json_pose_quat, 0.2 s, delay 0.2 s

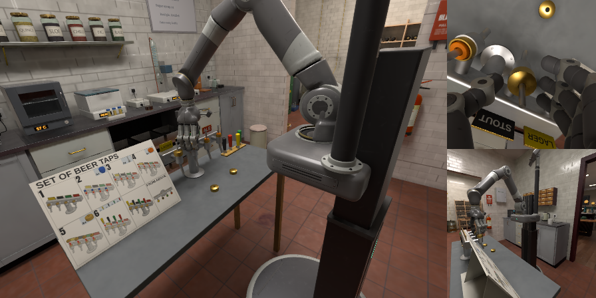R 574 140 1015, 0 0 -100, -53 85 0, 49, tips 0 -37 176, 30 34 178, 0 35 178, -30 34 178. Base. Camera -190 668 1392, 66 -62 -42, -70 -71 -6
{"arm": {"position": [0.574, 0.140, 1.015], "rotation": [0.000, 0.275, -0.961, 0.001], "gripper": 0.049, "thumb": [0.000, -0.037, 0.176], "index": [0.030, 0.034, 0.178], "middle": [0.000, 0.035, 0.178], "ring": [-0.030, 0.034, 0.178]}, "base": [0.000, 0.000, 0.000]}

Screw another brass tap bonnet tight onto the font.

{"arm": {"position": [0.575, 0.140, 1.013], "rotation": [0.000, 0.599, -0.801, 0.001], "gripper": 0.048, "thumb": [0.000, -0.037, 0.175]}}
